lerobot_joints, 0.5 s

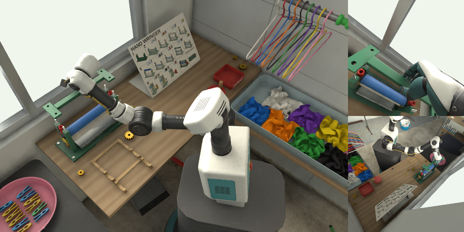R joints 92 -8 62 -25 -110 22, 681 -211 294, 0 -1 -100, 87 -50 0, 20, tips 15 30 124, 22 65 125, 4 65 125, -13 65 122, -27 63 109. Torso joints 194. Base. Camera 105 597 1255, 12 -61 -78, -98 -20 0
{"j1.pos": 91.6, "j2.pos": -8.3, "j3.pos": 62.5, "j4.pos": -25.1, "j5.pos": -110.3, "j6.pos": 21.8, "grip.pos": 21, "thumb_x.pos": 15.3, "thumb_y.pos": 29.7, "thumb_z.pos": 124.2, "index_x.pos": 21.8, "index_y.pos": 65.1, "index_z.pos": 125.5, "middle_x.pos": 4.1, "middle_y.pos": 65.2, "middle_z.pos": 124.9, "ring_x.pos": -12.7, "ring_y.pos": 64.7, "ring_z.pos": 122.0, "little_x.pos": -27.1, "little_y.pos": 62.8, "little_z.pos": 109.4, "t1.pos": 193.9, "forward.pos": 0.0, "left.pos": 0.0, "turn_left.pos": 0.0}

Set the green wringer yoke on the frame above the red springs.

{"j1.pos": 81.9, "j2.pos": -8.8, "j3.pos": 70.3, "j4.pos": -26.3, "j5.pos": -108.2, "j6.pos": 21.6, "grip.pos": 6, "thumb_x.pos": 15.2, "thumb_y.pos": 51.5, "thumb_z.pos": 117.2, "index_x.pos": 20.8, "index_y.pos": 52.0, "index_z.pos": 121.5, "middle_x.pos": 4.1, "middle_y.pos": 59.1, "middle_z.pos": 122.9, "ring_x.pos": -12.4, "ring_y.pos": 59.9, "ring_z.pos": 120.7, "little_x.pos": -27.2, "little_y.pos": 63.3, "little_z.pos": 109.4, "t1.pos": 194.0, "forward.pos": 0.0, "left.pos": 0.0, "turn_left.pos": 0.0}
